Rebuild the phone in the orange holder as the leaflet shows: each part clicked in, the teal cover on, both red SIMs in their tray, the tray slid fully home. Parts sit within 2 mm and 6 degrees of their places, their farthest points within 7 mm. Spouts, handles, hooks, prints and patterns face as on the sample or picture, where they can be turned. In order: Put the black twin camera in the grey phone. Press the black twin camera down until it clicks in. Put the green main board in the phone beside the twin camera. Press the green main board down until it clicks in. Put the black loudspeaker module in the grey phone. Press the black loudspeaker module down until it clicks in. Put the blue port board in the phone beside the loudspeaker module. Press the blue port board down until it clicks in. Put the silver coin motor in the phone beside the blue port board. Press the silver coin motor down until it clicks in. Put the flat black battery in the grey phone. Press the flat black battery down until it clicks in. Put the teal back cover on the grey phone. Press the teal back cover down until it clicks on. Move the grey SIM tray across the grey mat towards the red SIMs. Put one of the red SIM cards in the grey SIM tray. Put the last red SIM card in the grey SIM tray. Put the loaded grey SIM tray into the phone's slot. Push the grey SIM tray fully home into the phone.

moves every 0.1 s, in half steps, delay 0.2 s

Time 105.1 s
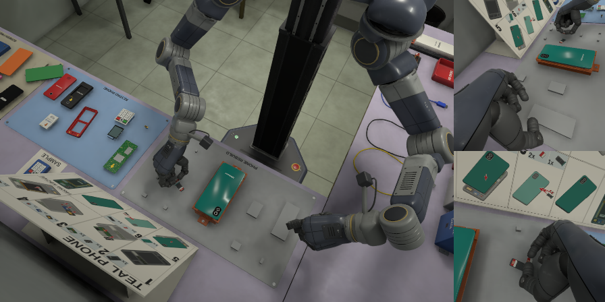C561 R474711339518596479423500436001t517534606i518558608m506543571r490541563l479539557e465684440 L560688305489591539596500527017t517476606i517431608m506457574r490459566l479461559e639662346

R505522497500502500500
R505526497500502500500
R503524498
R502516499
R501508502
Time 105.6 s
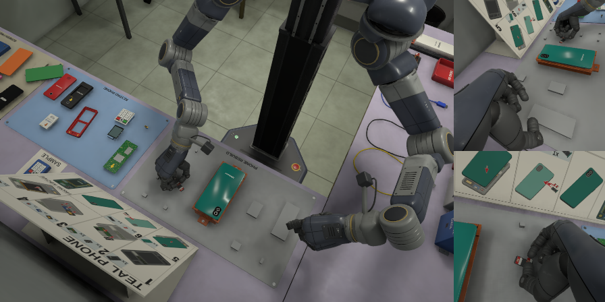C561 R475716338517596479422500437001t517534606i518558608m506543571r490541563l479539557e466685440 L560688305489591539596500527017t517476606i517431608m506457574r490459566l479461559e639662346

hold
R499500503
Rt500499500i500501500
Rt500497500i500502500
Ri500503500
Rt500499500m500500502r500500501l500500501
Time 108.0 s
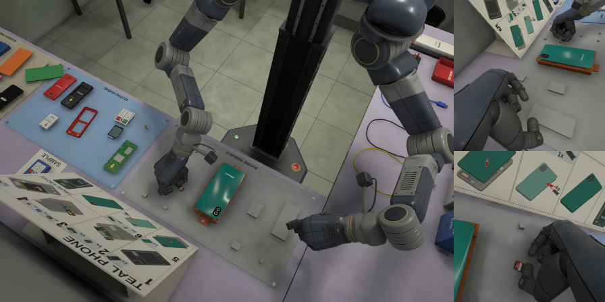C561 R473718336507598483422495438004t517533606i518561608m506543574r490540566l479539559e465683435 L560688305489591539596500527017t517476606i517431608m506457574r490459566l479461559e639662346

hold
hold
R500496500
R498490501t500499502
R499486503
R500486507496500498500t500498500i499502500
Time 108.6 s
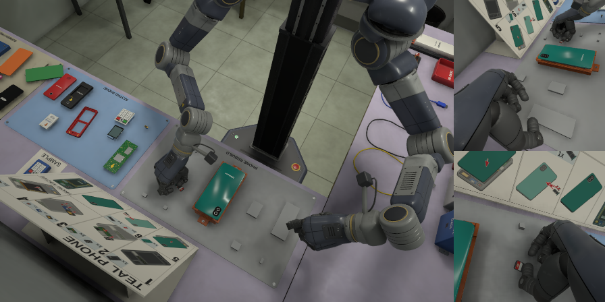C561 R473718336507598483422495438004t517533606i518561608m506543574r490540566l479539559e465683435 L560688305489591539596500527017t517476606i517431608m506457574r490459566l479461559e639662346

R500478512493498492500
R498470517490498487500
R499470522488498484500
R499476522487496482500
R498486517488498484500
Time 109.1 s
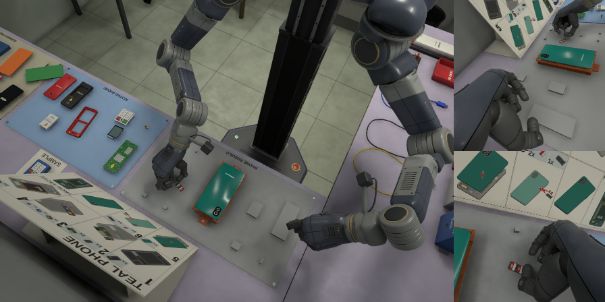C561 R473712338514597478422497437007t517531607i518563608m507543574r490540566l479539559e465684439 L560688305489591539596500527017t517476606i517431608m506457574r490459566l479461559e639662346

R498494513491498489500e506504527
hold
hold
hold
R503506501
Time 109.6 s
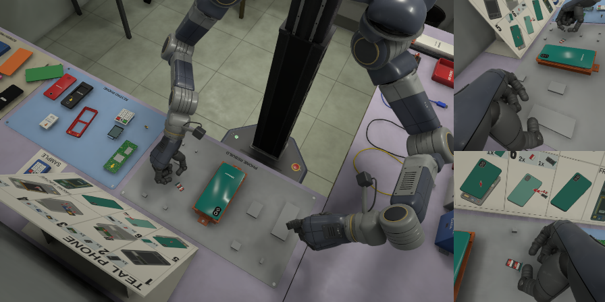C561 R473710341524593471424500436007t517531607i518563608m507543574r490540566l479539559e468686447 L560688305489591539596500527017t517476606i517431608m506457574r490459566l479461559e639662346

R503514498
R508526493
R508534491
R508532493
R505524497
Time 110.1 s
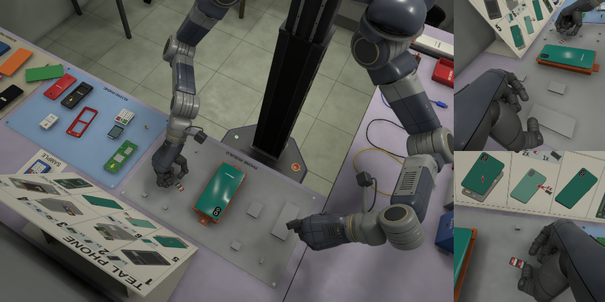C561 R474714339524593472424500436007t517531607i518563608m507543574r490540566l479539559e469687447 L560688305489591539596500527017t517476606i517431608m506457574r490459566l479461559e639662346

R502514499
R501508502
hold
hold
Rt500504500i501496500
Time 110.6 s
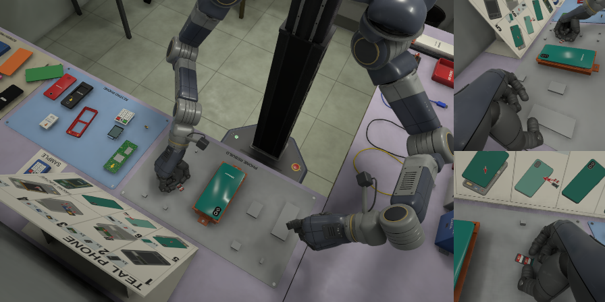C561 R475719338524593471424500436007t518531606i518563608m507543574r490540566l479539559e471688447 L560688305489591539596500527017t517476606i517431608m506457574r490459566l479461559e639662346

Rt500505500i501495500
Ri501495500
Ri500495500
Rt500499499i500498499m500500499
Rt500500499i500498498m500500497r500501498l500500498
Rr500500497
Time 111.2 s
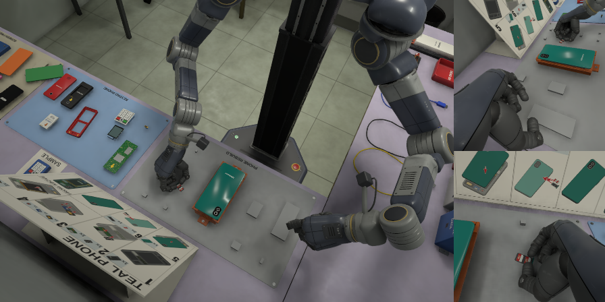C561 R475718338524593471424500436002t518534607i518559609m507543574r490540566l479539559e471688447 L560688305489591539596500527017t517476606i517431608m506457574r490459566l479461559e639662346

Rt500502499i500497499m500500497l500500497
Rm500500497r500500497
hold
hold
R501498502l501501499
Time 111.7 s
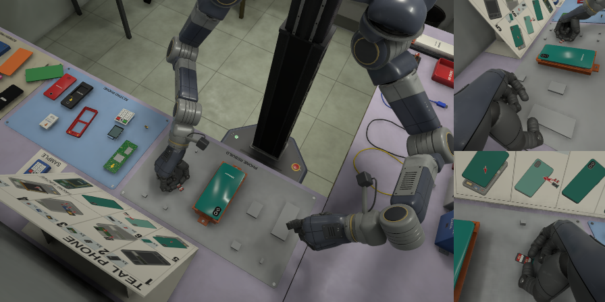C561 R475719338524593471424500436002t518534606i518559608m507543569r490540562l478539556e472688447 L560688305489591539596500527017t517476606i517431608m506457574r490459566l479461559e639662346

R503494501500496500500i500498500
R509480499500488500500e475486493
R518466494500478500500t499501500m500500501r499500501l500500501
R531460489500466500500
R539460484500454500500
R543472482498450501500m500500501r500500501
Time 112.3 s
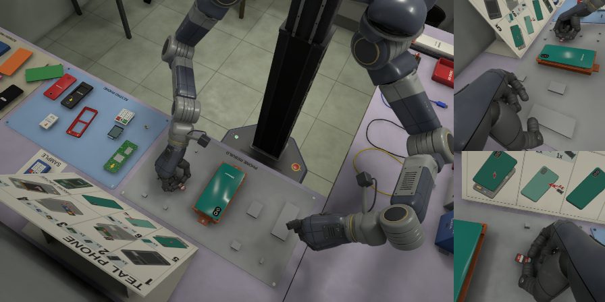C561 R477715337526593474430500429002t518534606i518559609m507543569r490541561l479540555e467686446 L560688305489591539596500527017t517476606i517431608m506457574r490459566l479461559e639662346

R539488484497456499500l500499501e457464474
R529500490499468498500e470474480
R518506494500480500500
R508506498500490500500
Rm500500501
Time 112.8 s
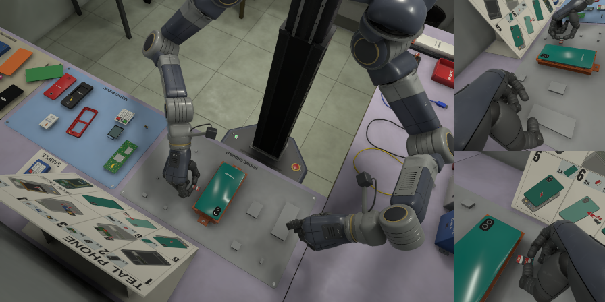C561 R487709333534593486462499407002t517533606i518558609m507543570r490540563l478539557e456677439 L560688305489591539596500527017t517476606i517431608m506457574r490459566l479461559e639662346

hold
hold
R504500502499506494500
R507502500501512490500
R506502499
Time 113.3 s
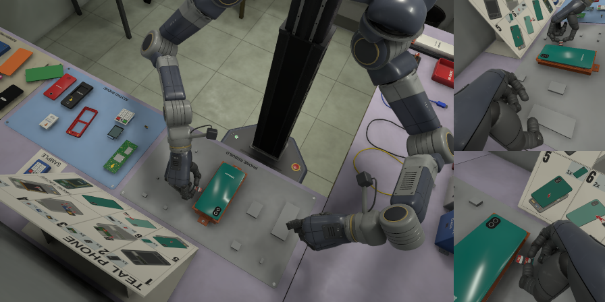C561 R489710332535593487466500406002t517533607i518558609m507543571r490540563l478539557e455676438 L560688305489591539596500527017t517476606i517431608m506457574r490459566l479461559e639662346

R504500500501502497500
R502500499
R502500499
R503498501
hold
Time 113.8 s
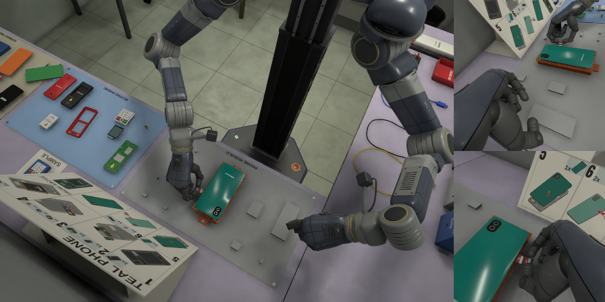C561 R490711332539591486462502408002t517533607i518558609m507543571r490540563l478539557e457678438 L560688305489591539596500527017t517476606i517431608m506457574r490459566l479461559e639662346

R501498502
hold
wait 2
R500500500501502502500
R502500499503504501500
R504498500502506499500
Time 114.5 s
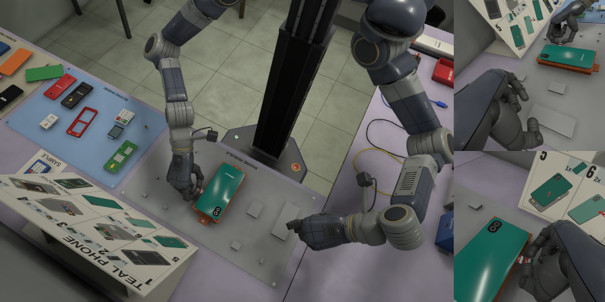C561 R490711331539591486462502408002t517533607i518558609m507543571r490540563l478539557e457678438 L560688305489591539596500527017t517476606i517431608m506457574r490459566l479461559e639662346

R508498502500516500500
R510498506500524500500
R511498503500522500500
R507498500498514501500t501501500i500499499
R504500500t501500500
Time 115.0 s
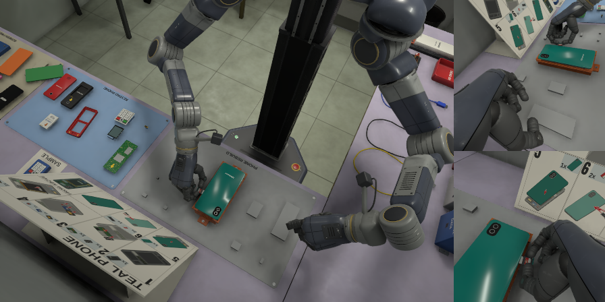C561 R492711331537591483451503413002t517533607i518558609m507543571r490540563l478539557e460681437 L560688305489591539596500527017t517476606i517431608m506457574r490459566l479461559e639662346

Rt500499500i500501500
Rt500498500i500503500
Rt499496500i499504500
Rt500497500i499505500m500500501r500500502l500500501
Rm500500502l500500502
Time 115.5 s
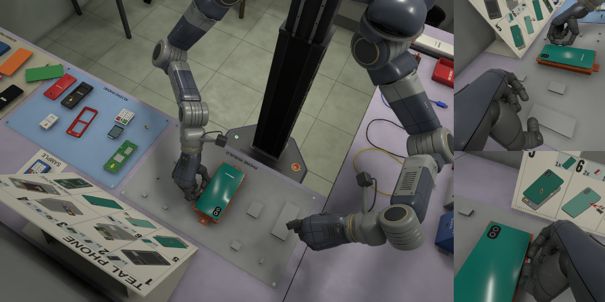C561 R493711331535591480446502416004t517532607i518559608m507543571r490540563l478539557e463682436 L560688305489591539596500527017t517476606i517431608m506457574r490459566l479461559e639662346

Rr500500502
Rm500500502r500500502l501500501
Rl501500501
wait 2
R494500506
R488500511499500498500
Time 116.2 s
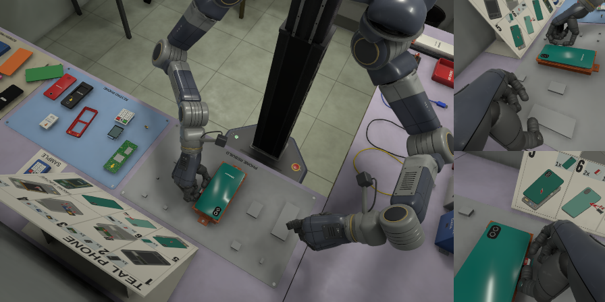C561 R493711331535591480446502416009t517529607i517564608m507543574r490540566l479539560e463682436 L560688305489591539596500527017t517476606i517431608m506457574r490459566l479461559e639662346

R486502515493496492500e496500530
R484504516489494488500
R487504514488492486500
R494502510490494487500
R497502506493496492500
